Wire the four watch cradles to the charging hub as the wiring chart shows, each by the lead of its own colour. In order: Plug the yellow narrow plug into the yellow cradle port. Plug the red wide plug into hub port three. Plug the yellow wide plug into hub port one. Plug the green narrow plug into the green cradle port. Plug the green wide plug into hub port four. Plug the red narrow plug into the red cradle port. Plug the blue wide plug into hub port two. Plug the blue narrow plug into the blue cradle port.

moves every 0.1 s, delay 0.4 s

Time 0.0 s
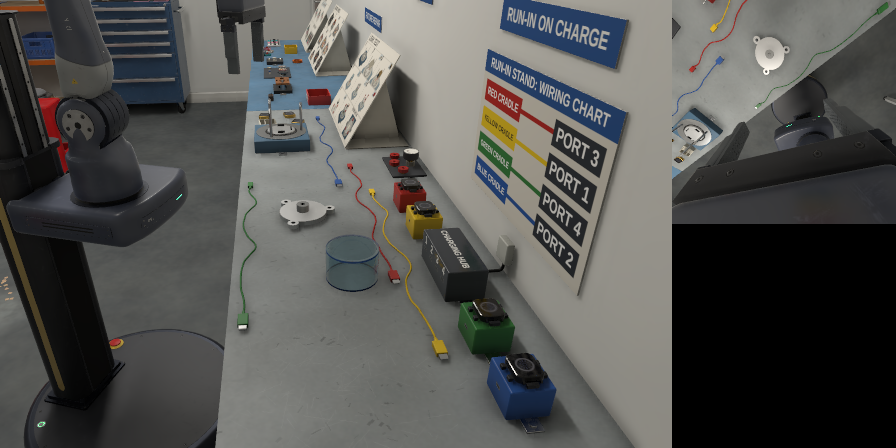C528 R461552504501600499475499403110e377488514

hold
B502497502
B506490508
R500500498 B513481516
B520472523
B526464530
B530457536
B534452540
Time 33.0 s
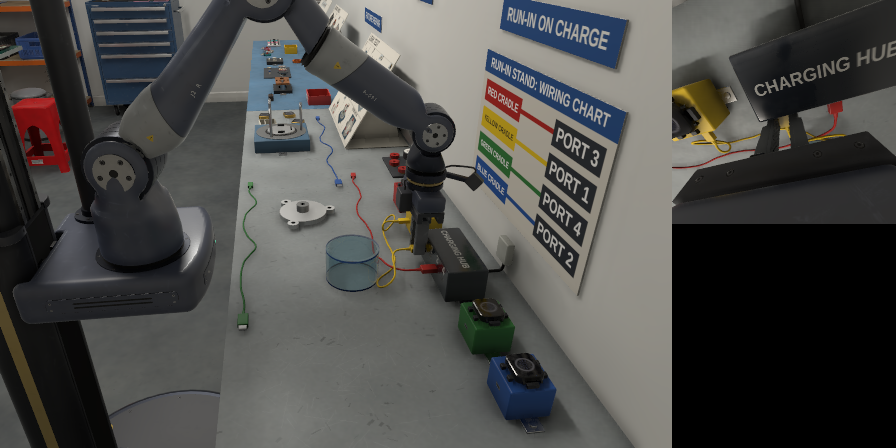C528 R542625454498600500512500401016e478513453

hold
R498498499
hold
R498498499500500500511
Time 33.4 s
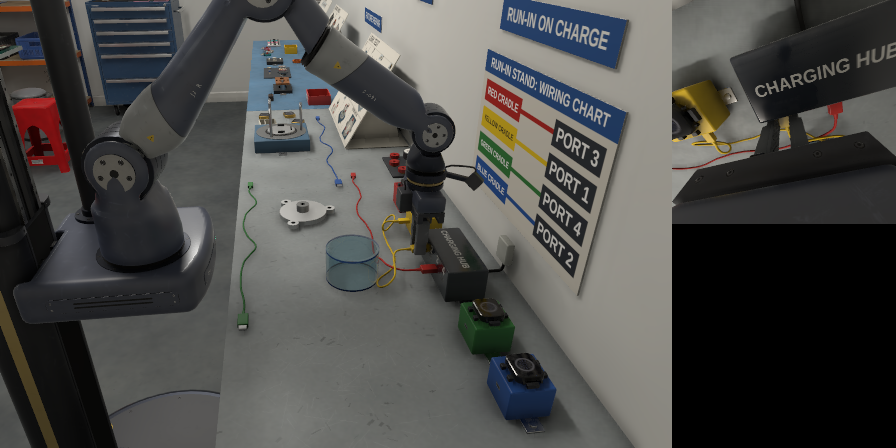C528 R542625454500600500512500401016e477512453

hold
hold
hold
R499498500
R498487500500499500500
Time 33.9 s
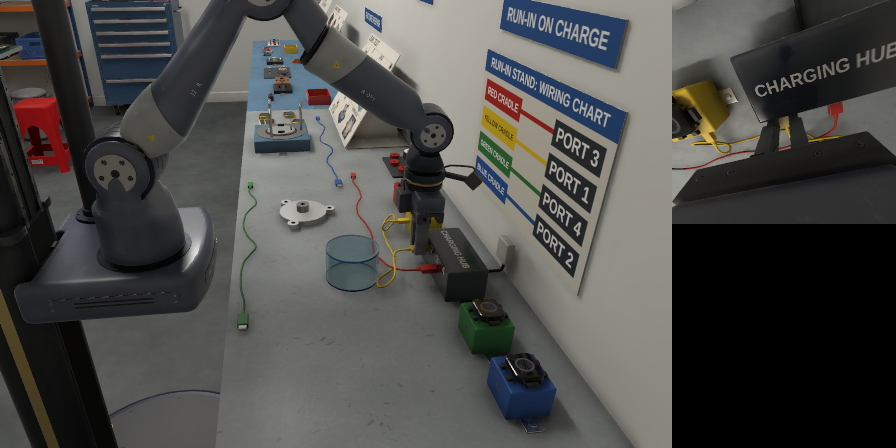C528 R542625454500600500512500401019e477512453

R496475502500497500500
R489466510500493500500
R479463520500488500500
R470471529500484500500
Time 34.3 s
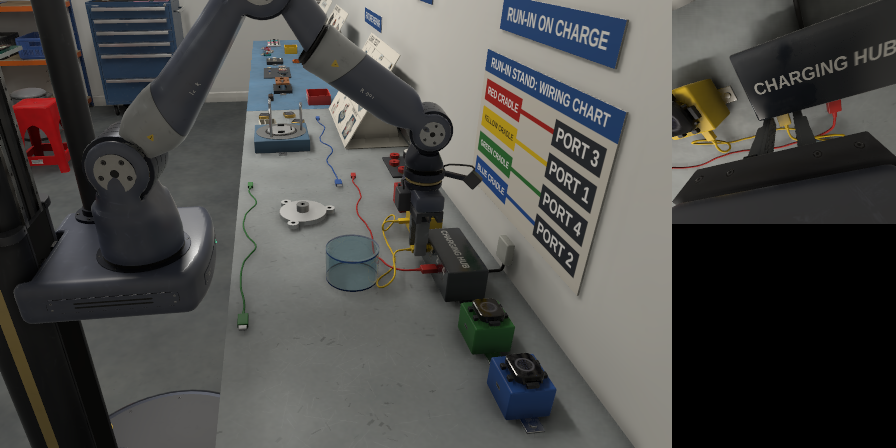C528 R541623454500600500512500401027e476511453

R464483535501482500500
R461493538501482500500
R459497539500482501500
R459499539500481501500
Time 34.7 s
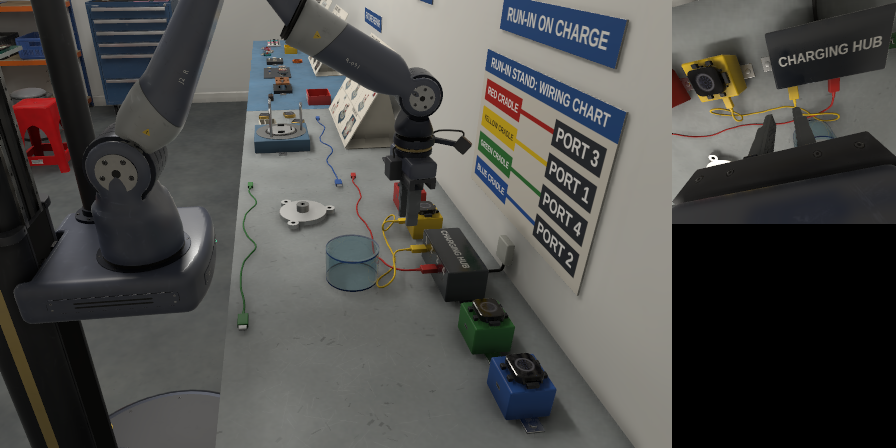C528 R533609462500600500529499404027e464502456

R460499539500481500500
R459499539500482500500
R459500539501482501500
R460500538501482501500
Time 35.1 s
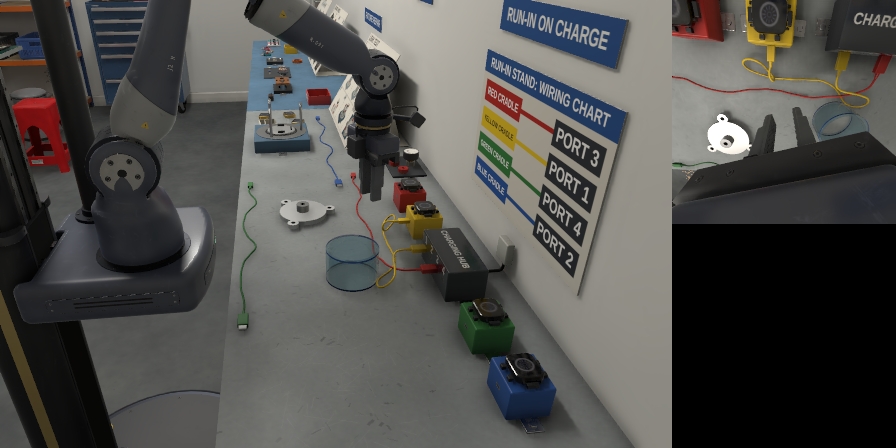C528 R516607479500600500554500416027e452497462

R461499538501482500500
R460499539501482500500
R460500539500483501500
R460500539500482501500
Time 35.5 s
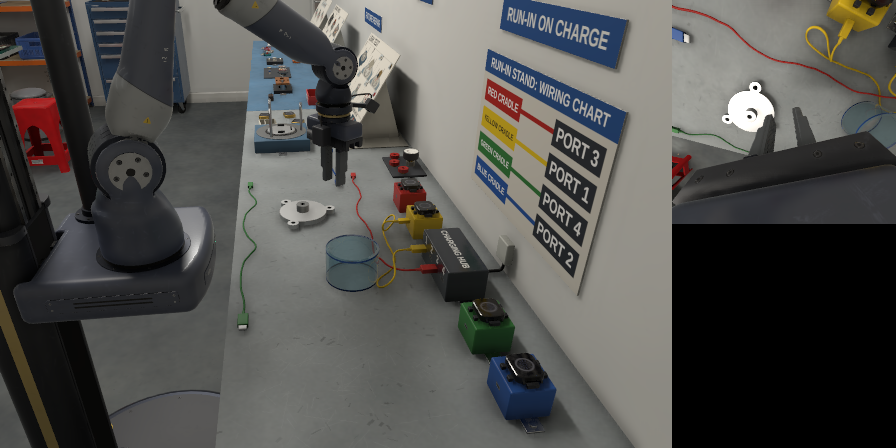C528 R501607494500600500572500431027e444494465

R460500539501482501500
R460500539501482501500
R461500538501482501500
R461503539501482500500
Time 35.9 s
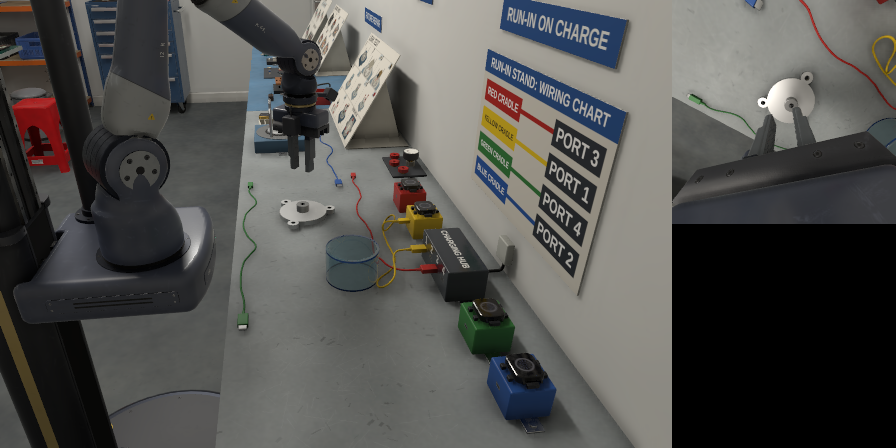C528 R484607511500600499588499453027e437493469

R462507538500482500500
R466516533500482501500
R472523528501482501500
R481525520501486501500
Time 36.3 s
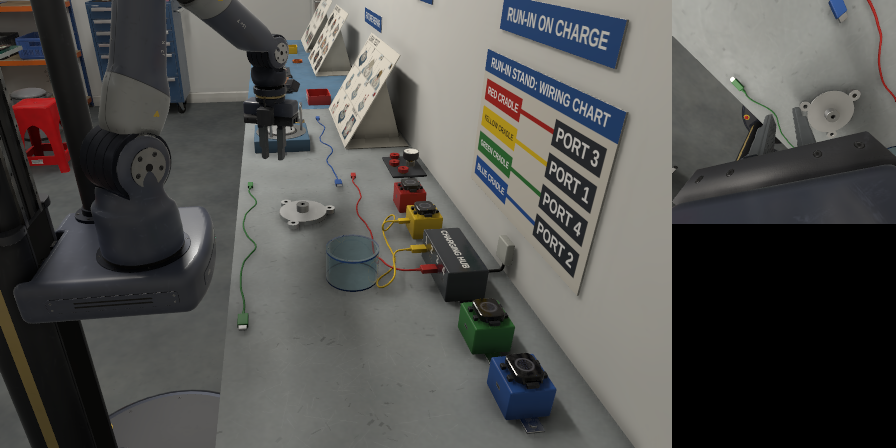C528 R464608531501600500598499482027e431493477

R488521511501491501500
R495512504501495500500
R499504501
hold
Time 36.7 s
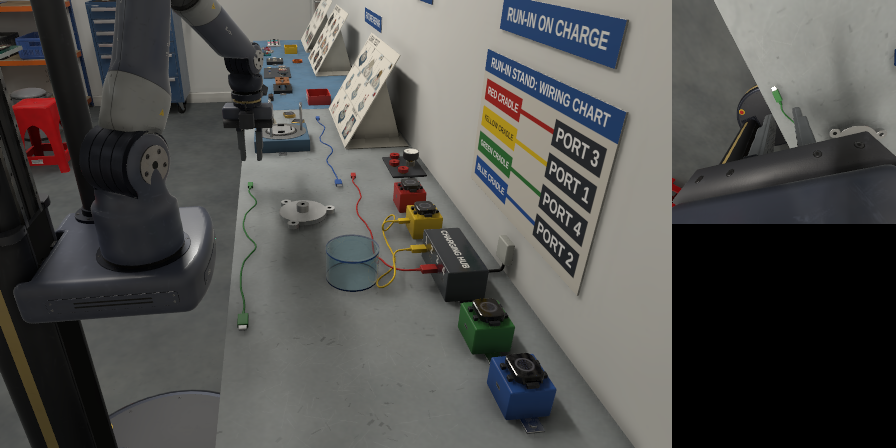C528 R452616543500600500600500507027e430497488

hold
R500499499
hold
hold
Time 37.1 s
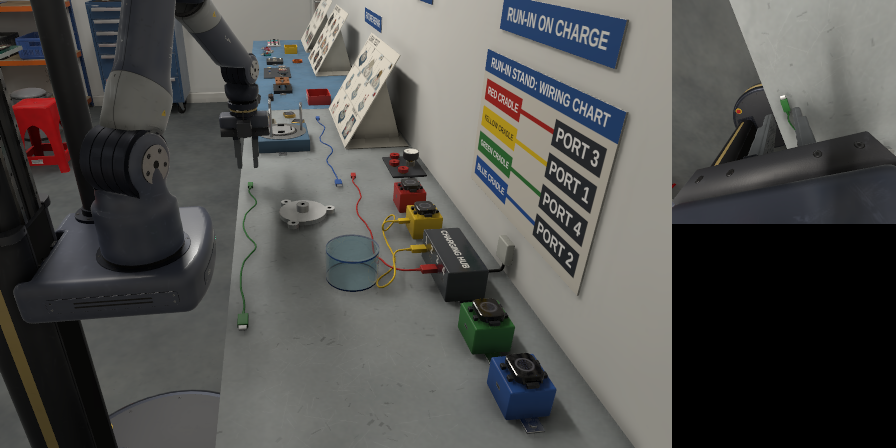C528 R451620545500600500599500512027e430499491

R501499499
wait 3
R501509497
R501519495500501500500
R501521495
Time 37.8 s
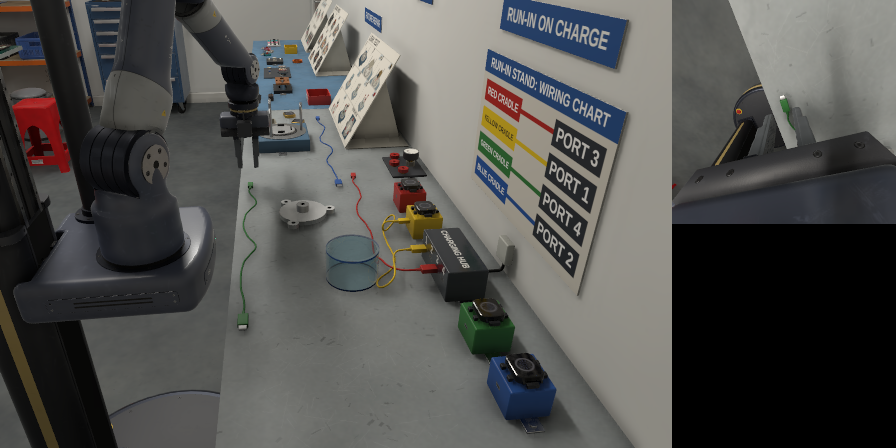C528 R451619545500600500599500512027e430499491

R501518496
R501515497
R500513498
R500508499
R500504499
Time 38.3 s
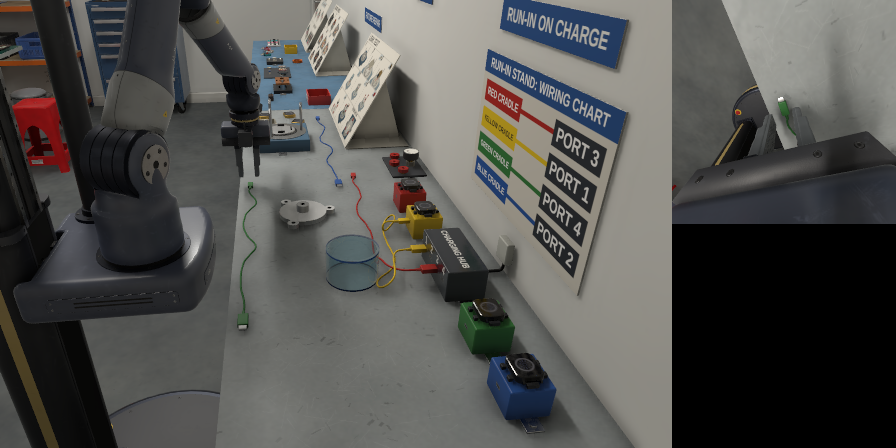C528 R451626543500600500599500511027e432501494

R500502499
hold
R500501499
R500500499
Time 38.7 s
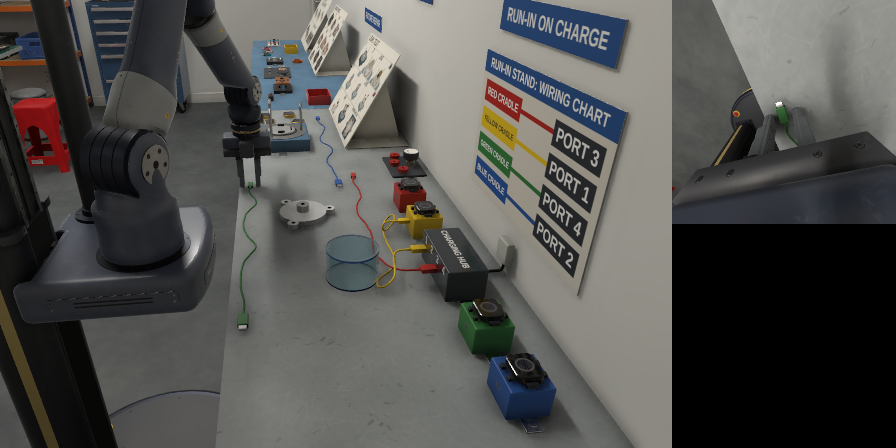C528 R451632543500600500599500511027e434503498

hold
hold
R500500499
R500501499
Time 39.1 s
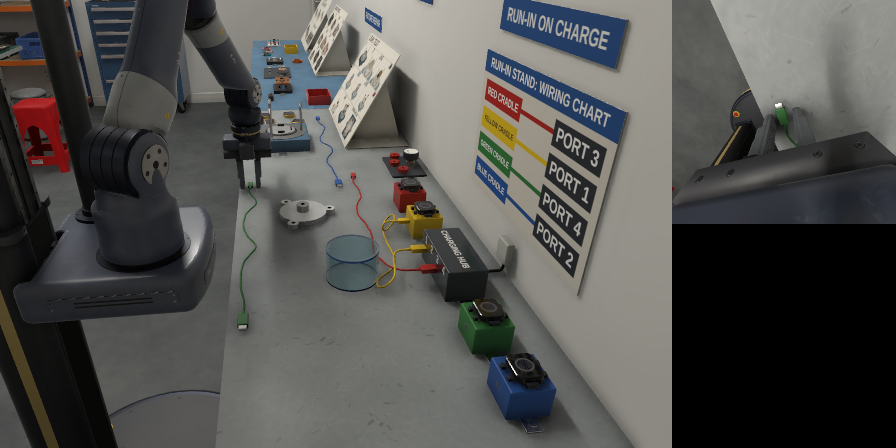C528 R451632543500600500599500511027e434504499

hold
hold
R500500500
R500498500
hold
hold
R500499499500500500473
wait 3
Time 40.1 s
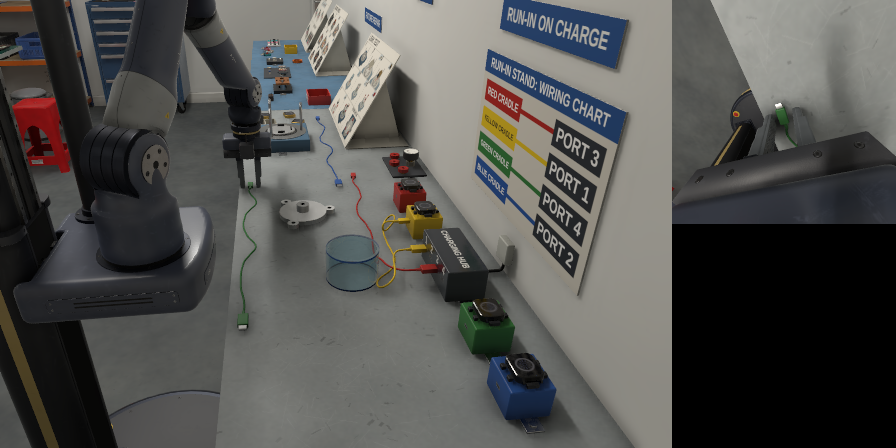C528 R451632543500600500599500511027e434504499

R500500499
hold
hold
hold
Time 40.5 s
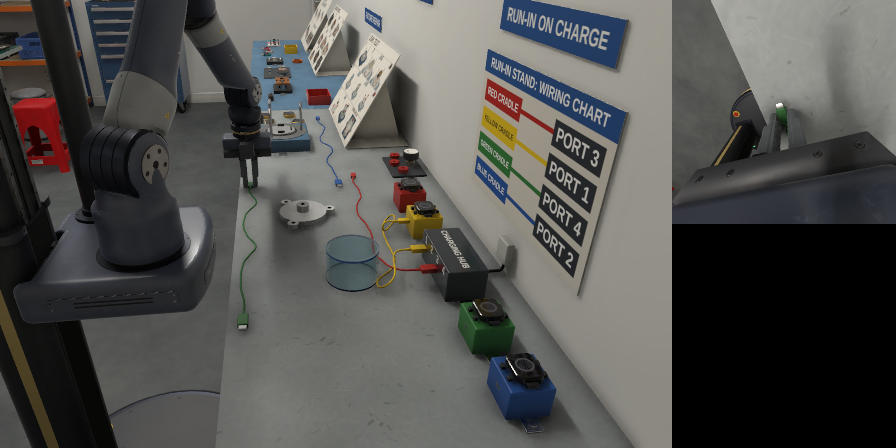C528 R451632543500600500599500511012e434503499

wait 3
R500501499
hold
hold
R500489498500501500500
R501476496500503500500
R506464487500506500500
R511460478500509500500
R515458471500511500500
R516460468499511500500
R516464464499511500500
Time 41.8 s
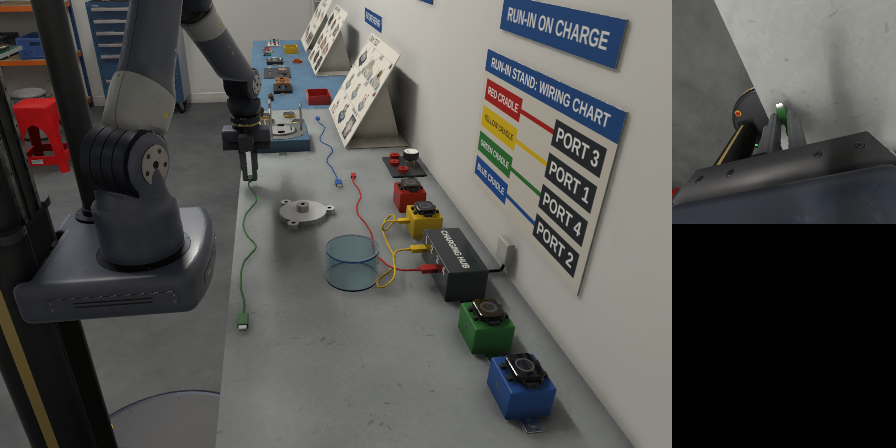C528 R452625542500600500600500508012e433501495

R516469460500512500500
R516475455500513500500
R516481451499513500500
R515489449499512500500
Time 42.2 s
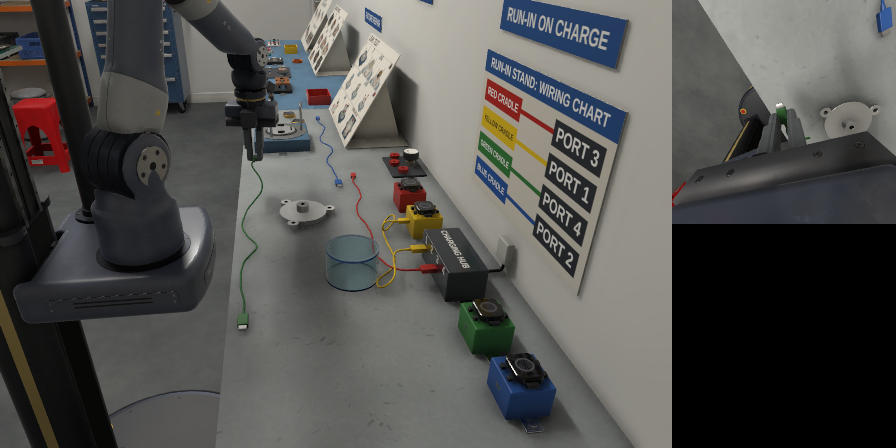C528 R458607529500600500600500492012e429493476

R514495448499511500500
R514497447499511500500
R514498446499512499500
R513499446499512499500
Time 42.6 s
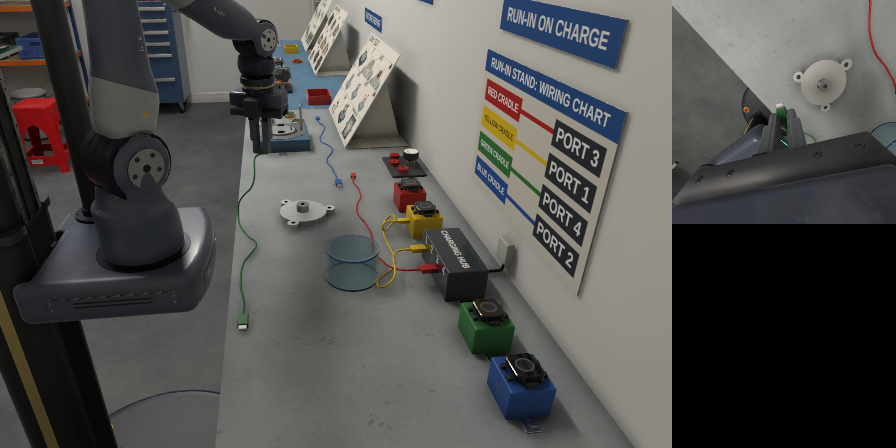C528 R466597506500600501596501471012e420489456

R513499446499511500500
R514499447499511500500
R514499447499511500500
R514499447499511499500
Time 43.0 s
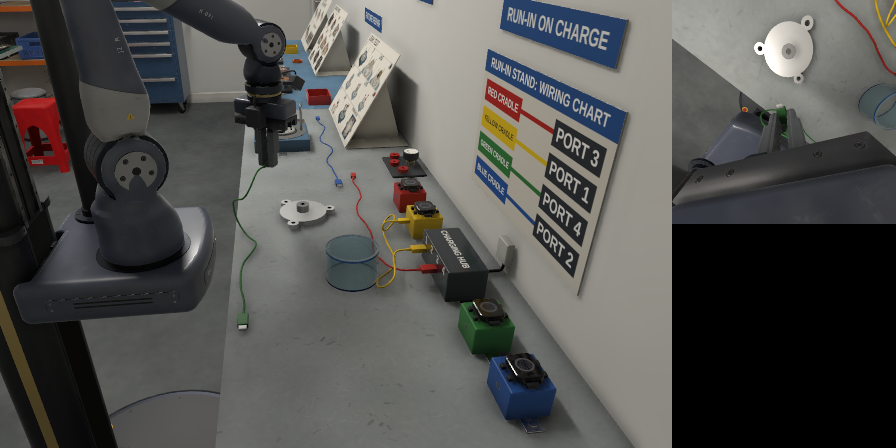C528 R471596486500600501590500456012e414488451

R515499446499512499500
R515499446499512500500
R515499446499511500500
R516500446499511500500
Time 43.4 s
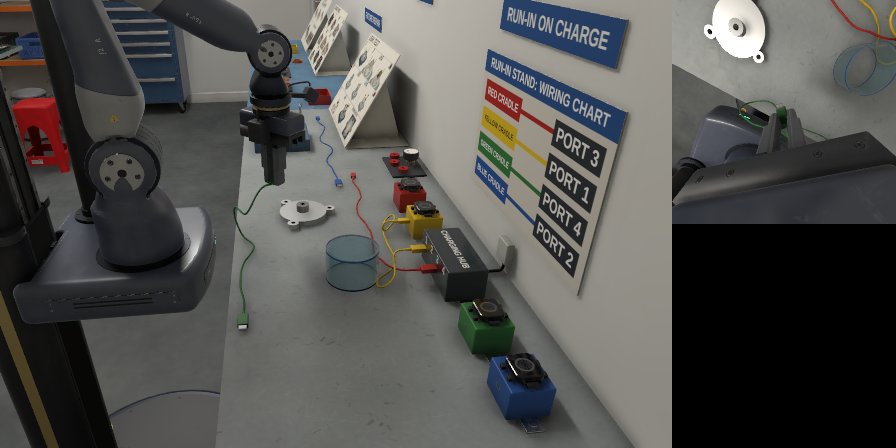C528 R477596461500600501580501440012e409489451

R516501447499511500500
R520503448498512500500
R524506451498512500500
R530510454499512500500
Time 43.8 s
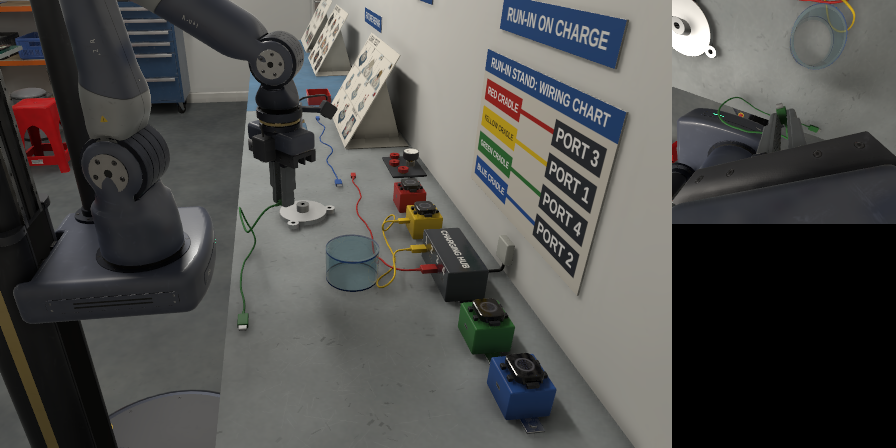C528 R483595438500600501568501427012e416488452

R534514458499512500500
R538518462499512500500
R541520467499512499500
R544521473500512499500
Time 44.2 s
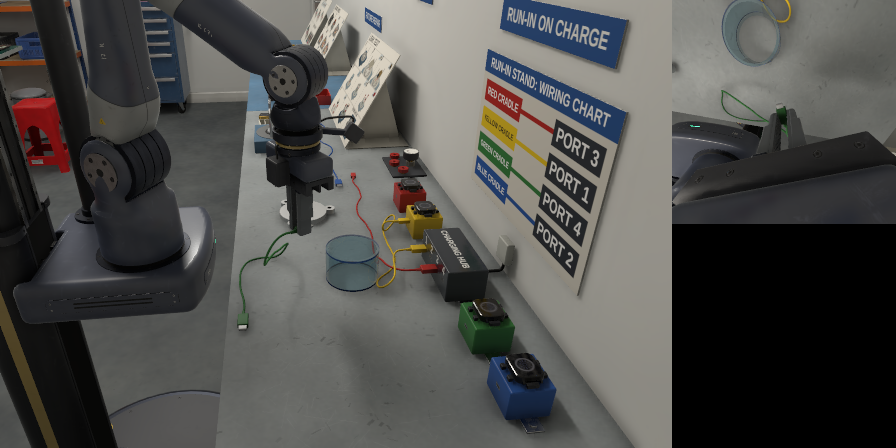C528 R493598417500600501554501416012e431490445

R546522478500512500500
R548523484499512500500
R549524489499512499500
R548523496499511499500
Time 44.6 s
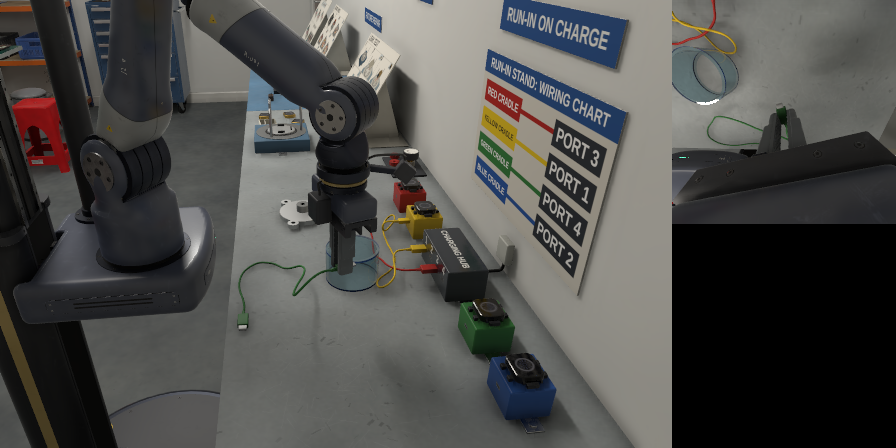C528 R510605403500600500538501408012e450497434

R546522500500511499500
R537517503500509499500
R525512503500506499500
R512506502
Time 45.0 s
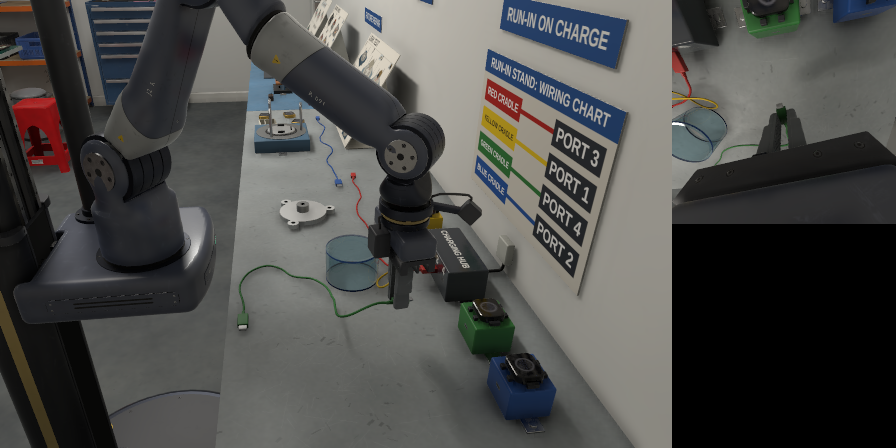C528 R530615397499600500521500402012e468509427

hold
hold
hold
hold
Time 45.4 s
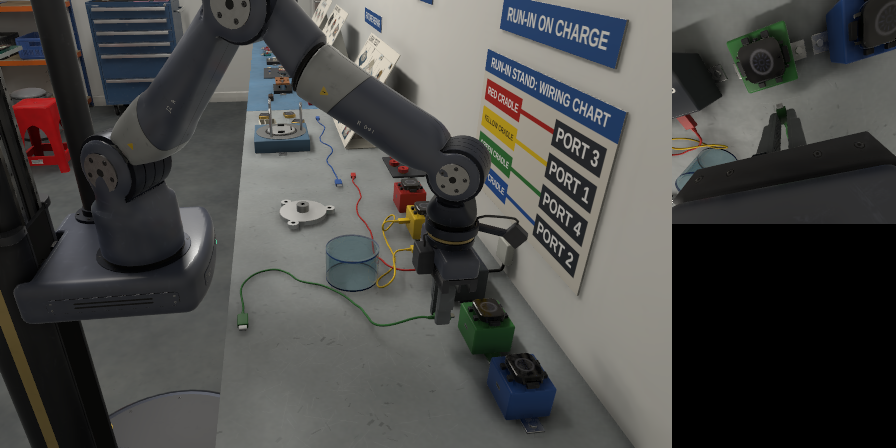C528 R542620398500600500512500401012e476516426

hold
R499499501
hold
R499499501
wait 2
R503507500
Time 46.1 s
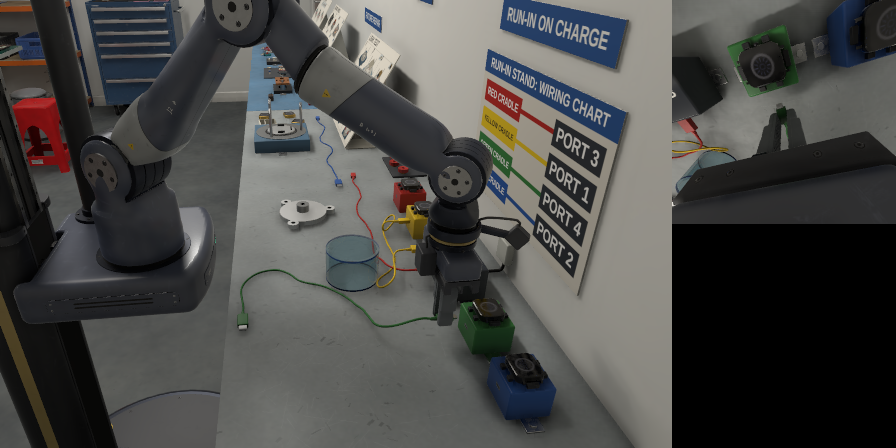C528 R542621398500600500512500401012e476517426

R507515500
R509514501
R509506501
R509502501
R509500501
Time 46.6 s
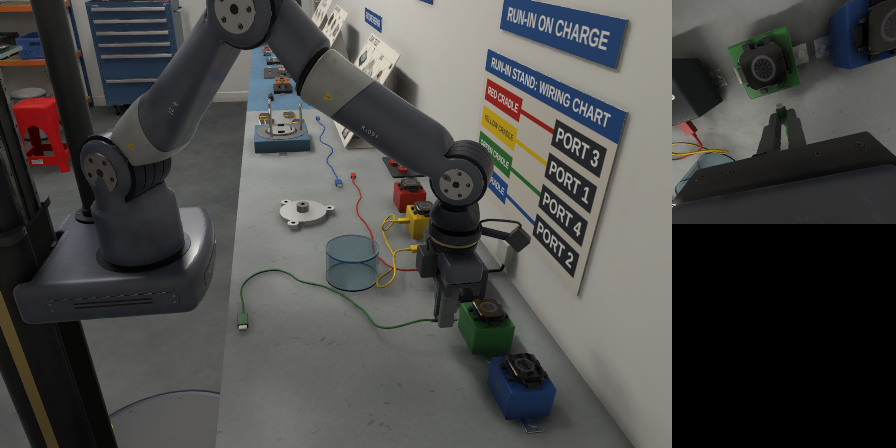C528 R544624398500600500512500401012e478519425

R509499502
R512500502
R511500501
R506500500
